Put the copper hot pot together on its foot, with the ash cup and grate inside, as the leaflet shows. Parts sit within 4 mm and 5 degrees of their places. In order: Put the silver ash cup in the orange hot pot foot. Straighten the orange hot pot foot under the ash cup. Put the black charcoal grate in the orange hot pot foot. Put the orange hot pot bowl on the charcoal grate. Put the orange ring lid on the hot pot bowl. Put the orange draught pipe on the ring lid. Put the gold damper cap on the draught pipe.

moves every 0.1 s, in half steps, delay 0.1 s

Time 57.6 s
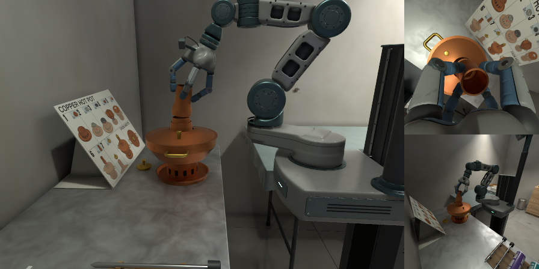C516 R485526463455589506501494600047t500468656i535500657m500534657r465500657e585474444

R497508501
R495508502499500497500
R492508503499500493500
R492508503498500490500
R492506503496500489500
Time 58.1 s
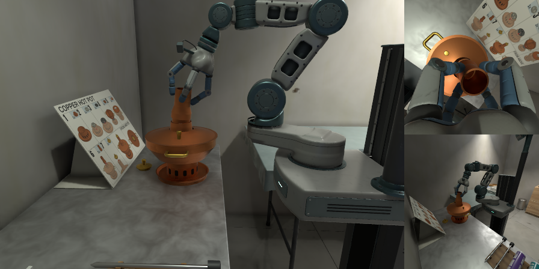C516 R484529464457590505500495600047t500468656i535500657m500534657r465500657e583472445

R492506503496500489500
R492508503496500489500
R494510504495500491500
R497508503498500495500
R497506501499500497500
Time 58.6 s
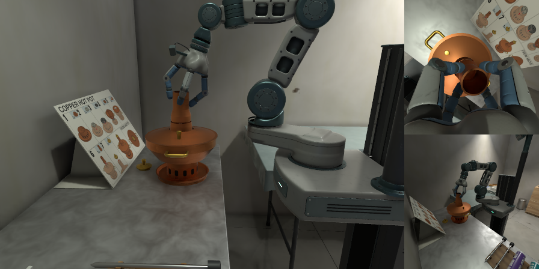C516 R483531464466594501500499600047t500468656i535500657m500534657r465500657e575468447

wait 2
Rt500513495i478501491m500476489r521501492
Rt500504499i492500498m500492497r507500498
R500498500t500499500i501500500m500501500r499500500
Rt500497500i503500500m500503500r497500500
R500498500t500495500i505500500m500505500r495500500
R500494500t500487500i511500500m500511500r489500500
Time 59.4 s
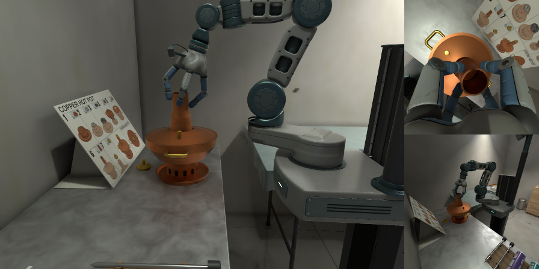C516 R482532464467594501500499600051t500466657i537500657m500536657r462500657e574467447

R500480500i509500500r491500500
R500464500t500493500i505500500m500506500r495500500
R500446500
R500434500t500505501i494500500m500493500r506500500
R496438500502498501500t500511501i488500500m500488500r512500500
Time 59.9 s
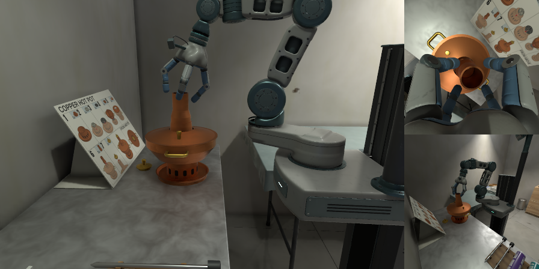C516 R482524464466594501500499600073t500454657i546500657m500546658r453500657e574467447

R489448504505498502500t500511500i488500500m500488500
R475460511511494505500t500513500i488500500m500488500r512500500
R460472519513492506500t500512500i488500500m500489500r512500500
R444492532514490504500t500503499i496500499m500495499r504500499
R430510543513488499500t500509496i486500495m500485494r514500495
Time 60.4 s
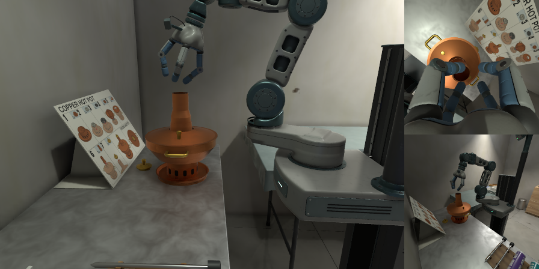C516 R478512467464593505496493600041t500470658i531500657m500531658r469500657e570466446

R423532549511486494500t500503499i497500499m500497499r503500499
R422548552509484489500t500510497i488500495m500488495r512500495
R425562550507484485500t500513495i482500491m500482491r518500491
R427572544502486481500t500498501i501500501m500501501r499500501
R433582536499486478500t500501500i496500499m500496499r504500499
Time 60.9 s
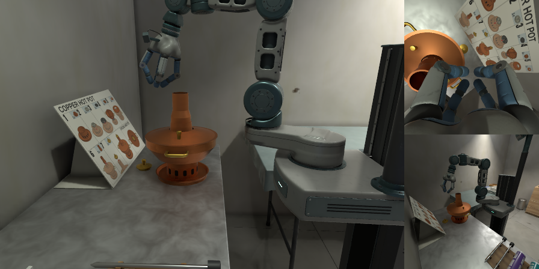C516 R459521479470595508483486597014t500482653i516500652m500516652r483500652e547462450

R440590532498486475500t500490505i513500507m500513507r488500507
R446594522495486472500
R452594514492486468500
R463594505491488467500
R470592498490488469500
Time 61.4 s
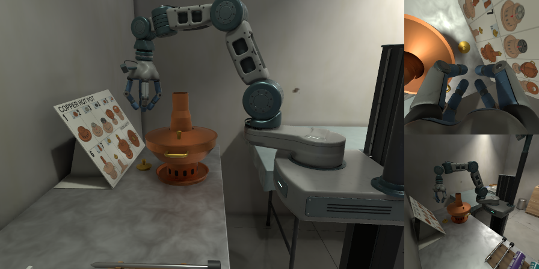C516 R445543486494600502468496595030t500475657i524500657m500523657r476500657e516470460

R480586486488490468500
R487582481488490468500m500501500
R494576475489492471500
R499568473490494474500
R502552477493496481500
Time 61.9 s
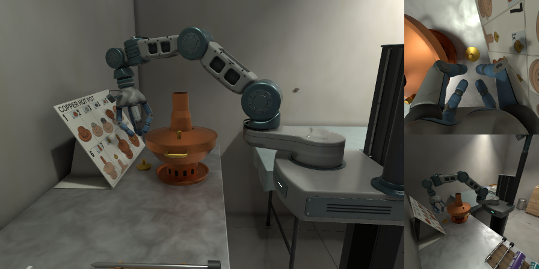C516 R441565482523597492461517591032t500474658i525500657m500525657r475500657e494490464

R503538484494498489500
R504518491498498495500
R502506496
R501500503500500500500
R501500503
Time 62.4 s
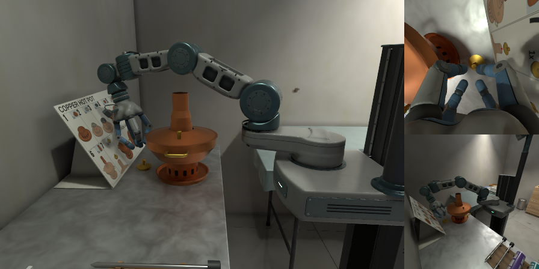C516 R442573478533594489461524589032t500474658i525500657m500525657r475500657e488499463

hold
hold
R504514500
R508532497
R514550493
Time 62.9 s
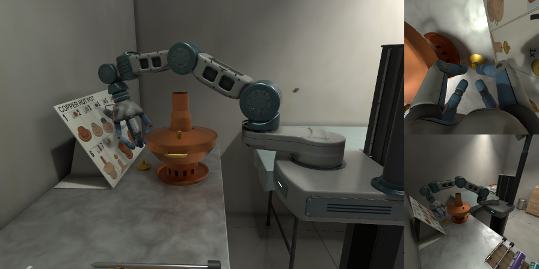C516 R442574478533594488461524589032t500474658i525500657m500526657r475500657e488499463

R516560494e506500511
R513554495
R505538498t500505500i495500500m500495500r505500500
R501520498
R501508498t500506500i495500500m500495500
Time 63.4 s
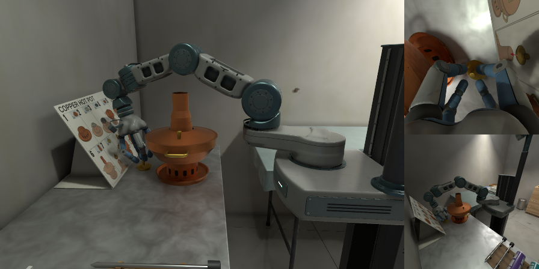C516 R445587477533594488461525589030t500475658i525500657m500525657r476500657e488500465

R500502500t500506500i495500500m500495500r505500500
R499502502t500505500i495500500m500495500r505500500
Rt500506500i495500500m500495500r505500500
R500502500t500506500i495500500m500495500r505500500
R500502500t500501500i495500500m500499500r499500500
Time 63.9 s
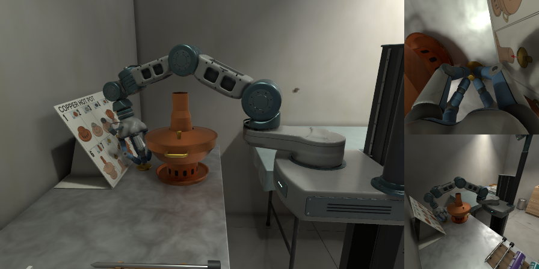C516 R445589477533594488461525589014t500484658i517500658m500517658r483500658e488501465

R500504500t500503498i496500498m500496498r504500498
Rt500508495i490500494m500489494r511500494
R500500500t500513493i485500490m500483490r518500490
R500490500t500513493i483500490m500481490r519500490
R498480499t500509496i489500495m500487494r513500494
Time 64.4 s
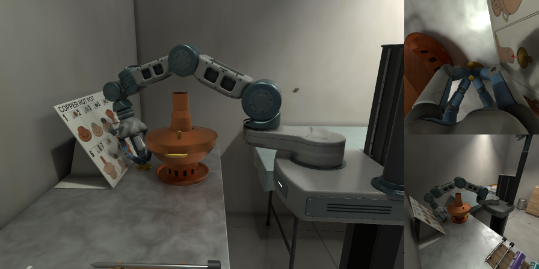C516 R445589477532594488461524589011t500486657i514500657m500516657r484500657e488501465

R495468502i489500495
R492464503
R492470503t500509495i488500493m500486492r514500493
R495478502t500510494i486500492m500484491r516500491
R497488501t500512494i484500491m500482490r517500491
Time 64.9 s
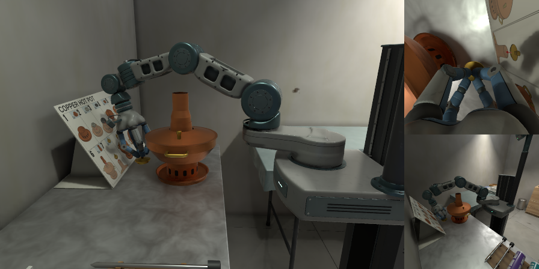C516 R443582477532594488461524589011t500486657i514500657m500516658r484500657e488499464

Rt500512494r518500490
Ri484500491
Rm499482490
hold
R497490503502500501500
R489474510
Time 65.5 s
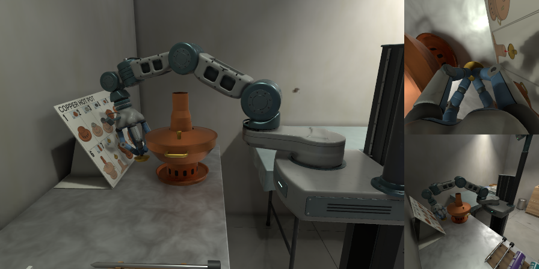C516 R443580478533594488461524589010t500486657i514500657m500516657r485500657e488499464

R485450519501500503500
R481428527502500505500
R486406531503500508500
R498394530503500508500
R511390525505500509500
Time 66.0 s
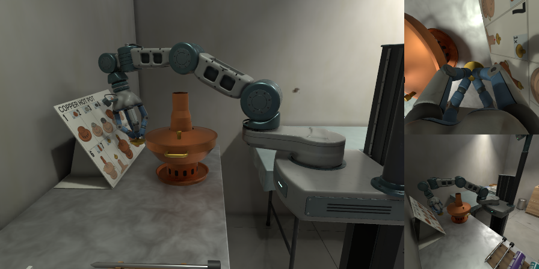C516 R439563484528595490460521589010t500486657i514500657m500516657r485500657e488499465

R523388517504500511500
R536390508504500511500
R548394500503500508500m499481489
R556400488503500508500
R564406479503500508500
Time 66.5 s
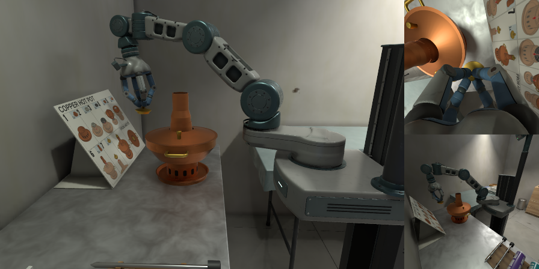C516 R447535486519598494459514590010t500486657i514500657m500516657r485500657e499484465

R571412469505500509500
R576418464503500508500
R579424457503500508500
R580432448502500505500
R579446441502500505500m499481489
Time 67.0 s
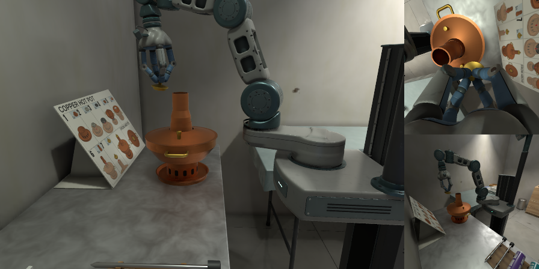C516 R466513477511599497458507590010t500486657i514500657m500516657r485500657e522467455

R573464441502500505500m499481489
R561486448m499481489
R544508461502500501500m499481489
R524524476500500500500t500511494m499481489
R512532488m499481489
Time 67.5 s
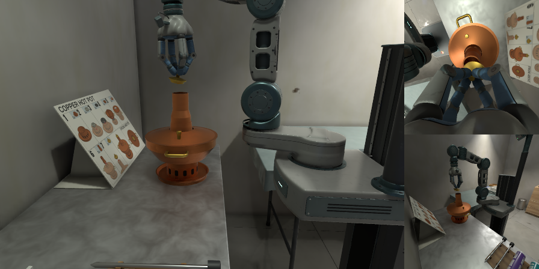C516 R481509465507600500457503590010t500486657i514500657m500516657r485500657e543462445

R504528495m499481489
Rt500509496i487500493m498484492r516500492
Rt500508496i488500494m498486492r514500493
R500500500i489500495m498486493r513500494
Rm498486493
Ri489500494m498486493r513500493
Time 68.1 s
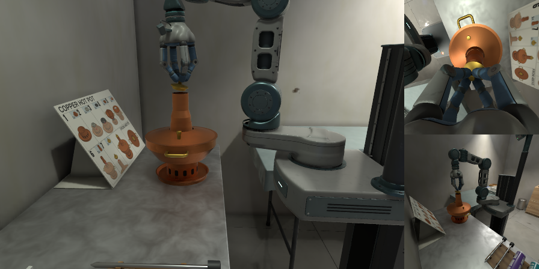C516 R482513464507600499458504590010t500486657i514500657m500516657r485500657e546462444

R500502500501500498500m498486493
R501506503m498486493
R501510503499500497500m498486492
R502512501m498486492
R503510499m498486492
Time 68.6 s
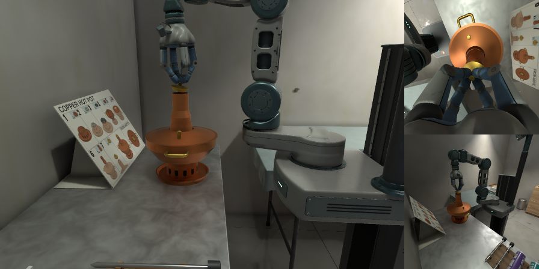C516 R482515464508600499458504590010t500486657i514500657m500516657r485500657e545462444

R503508499501500498500m498486493
R502506501500500496500m498486493
R499506502497500492500m498486493
R495506502493500486500m498486492
R493506501493500481500m498486492
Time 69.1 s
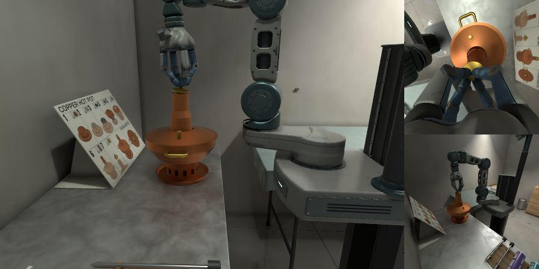C516 R483517464512599498458507590010t500486657i514500657m500516657r485500657e544462445

R492506503494500480500m498486492
R494506504495500482500m498486493
R497508503496500489500m498486493
R498508499498500495500m498486493
R500504500m498486493
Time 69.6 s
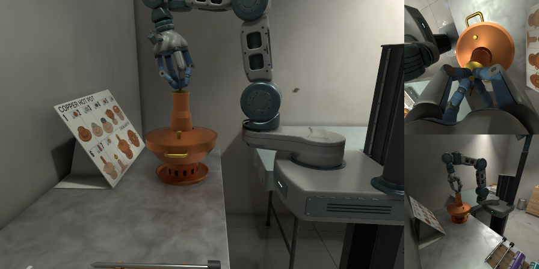C516 R482518465526596493460518590010t500486657i514500657m500516657r485500657e533463447

Ri487500493m498484492r515500492
Rt499510495i485501492m498483490r517500491
Rt499511494i484500491m498481489r518500490
Rm498481490
Rt500506497i492500496m499490495r509500495
Rt500500501i501500500m500501500r499500500
R500502500t500498500i502500500m500502500r498500500
R500500500t500496500i504500500m500504500r496500500
R500492500t500499499i501500500m500501500r499500500
R500478500t500498500i503500500m500503500r498500500
R503472499501500503500t500485500i514500500m500514500r486500500
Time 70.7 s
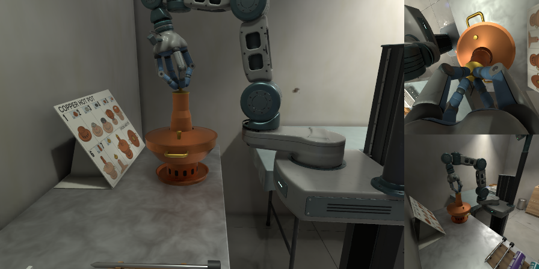C516 R482518465527596492460518590017t500483657i517500657m500519657r481500657e533463447

R510476498504500511500t500483500i517500500m500515500r485500500
R520480496507500519500r487500500
R530482492507500527500t500494500m500506500
R538484489509500533500
R543486487510500535500
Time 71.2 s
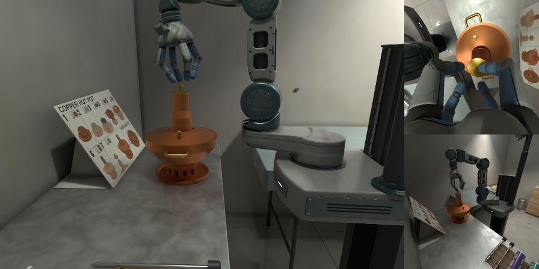C516 R485512464515599496458510590048t500466657i533500657m500533657r467500657e542462444

R550486485510500535500
R558486482510500537500
R570484477511500538500
R581482471512500536500
R580480468513500534500
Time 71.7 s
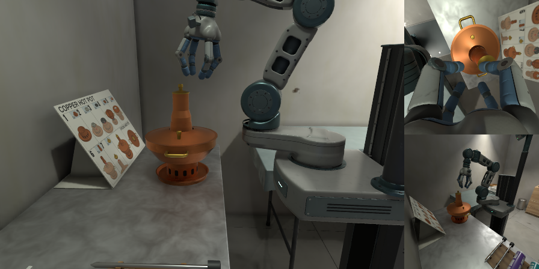C516 R498509460482598506459486590049t500466657i534500657m500534657r466500657e574470434

R568482471512500532500
R547490479509500524500
R525500489506500516500
R509506495503500508500
R503504499501500503500
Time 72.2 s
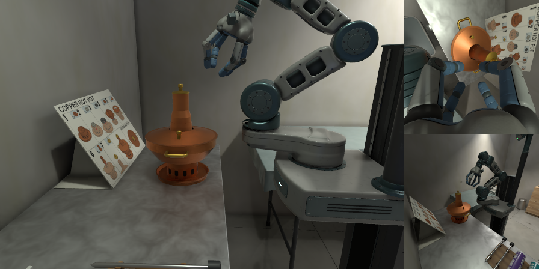C516 R512506454457589516465468588049t500466657i534500657m500534657r466500657e595490425

hold
R500500500500500500500
hold
hold
hold
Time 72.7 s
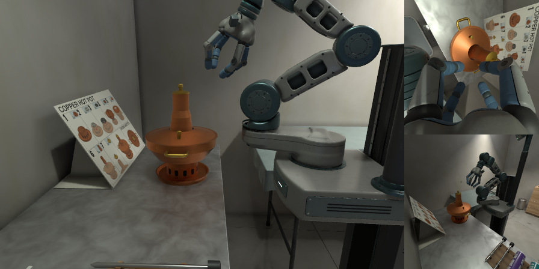C516 R512506453456588516465466588049t500466657i534500657m500534657r466500657e596492424

hold
hold
hold
hold
hold
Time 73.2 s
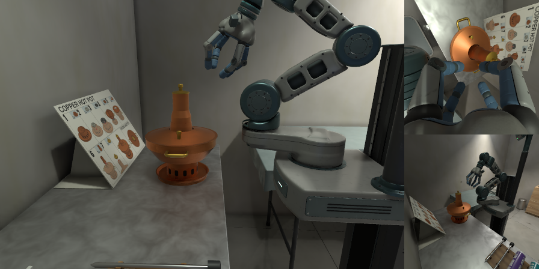C516 R512506453456588516465467588049t500466657i534500657m500534657r466500657e596492424

hold
hold
hold
hold
hold
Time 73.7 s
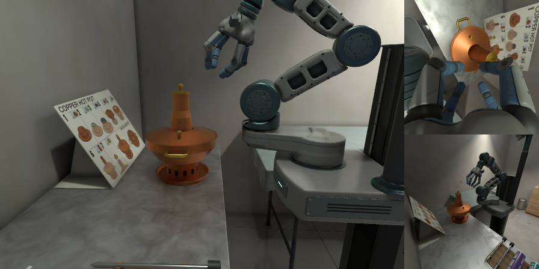C516 R512506453456588516465467588049t500466657i534500657m500534657r466500657e596492424

done
